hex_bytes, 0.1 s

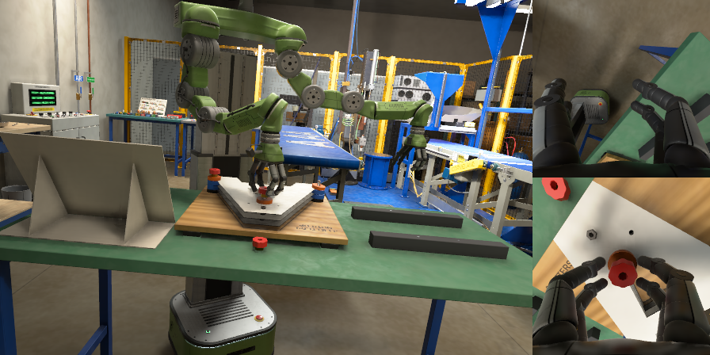R 22 276 1080, 0 100 0, -72 0 70, 44, tips 18 -29 146, 18 31 147, -18 30 147, -18 -30 147. L 676 241 1565, 0 100 -1, 48 -1 -88, 91, tips 19 23 146, 18 -84 143, -18 -84 142, -18 23 146. Base. Camera 402, 2 21 98, 100 -8 0

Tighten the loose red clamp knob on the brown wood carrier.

7827BF7FE800800800A8B800800800800800800800800800800800800800800800800800800480800800800800800800800800800800800800800800800
